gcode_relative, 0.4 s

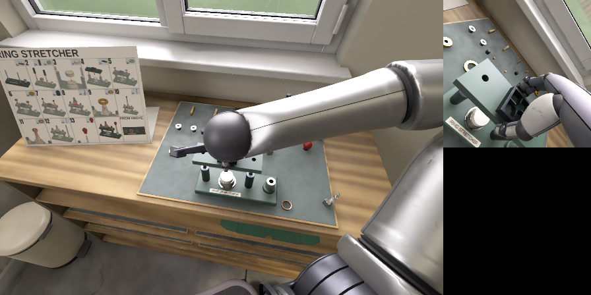R 388 -140 957, 0 0 -100, 87 -50 0, 50, tips 12 7 105, 20 69 105, 5 69 105, -9 36 47. Base. Head -20 51. Camera 123 -28 1348, 59 -21 -78, -34 -94 0

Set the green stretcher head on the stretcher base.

G91 G1 X0.3 Y0.1 Z-7.0 A-0.2 B0.7 C0.0 S34.8
